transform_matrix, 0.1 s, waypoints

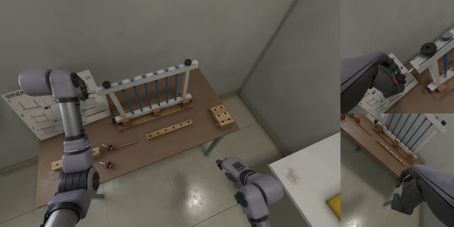R 316 -268 118, 0 0 -100, 94 35 0, 7, tips 16 31 108, 22 62 110, 5 44 74, -11 40 66, -27 38 59. L 663 322 333, 1 -3 -100, -99 -15 -1, 26, tips 15 -25 124, 22 -68 124, 5 -63 125, -12 -43 56, -28 -40 51. Base. Head -6 60. Camera 226 -7 854, 50 -6 -87, -11 -99 0
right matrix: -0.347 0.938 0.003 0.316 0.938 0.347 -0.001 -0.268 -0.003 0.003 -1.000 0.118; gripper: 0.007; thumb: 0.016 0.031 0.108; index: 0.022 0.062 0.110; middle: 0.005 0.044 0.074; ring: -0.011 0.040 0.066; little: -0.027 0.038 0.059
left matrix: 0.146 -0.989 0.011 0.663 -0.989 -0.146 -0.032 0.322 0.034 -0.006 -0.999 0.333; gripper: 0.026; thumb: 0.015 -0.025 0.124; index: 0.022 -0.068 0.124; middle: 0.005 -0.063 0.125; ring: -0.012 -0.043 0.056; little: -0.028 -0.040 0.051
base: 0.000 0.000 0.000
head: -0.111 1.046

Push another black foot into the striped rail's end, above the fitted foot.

right matrix: -0.347 0.938 0.003 0.315 0.938 0.347 -0.001 -0.268 -0.003 0.003 -1.000 0.118; thumb: 0.015 0.030 0.108; index: 0.022 0.061 0.110
left matrix: 0.161 -0.987 0.014 0.666 -0.987 -0.161 -0.026 0.313 0.028 -0.010 -1.000 0.333; gripper: 0.011; thumb: 0.017 -0.043 0.119; index: 0.022 -0.061 0.123; middle: 0.005 -0.052 0.120; ring: -0.012 -0.042 0.056; little: -0.027 -0.039 0.051
head: -0.108 1.046
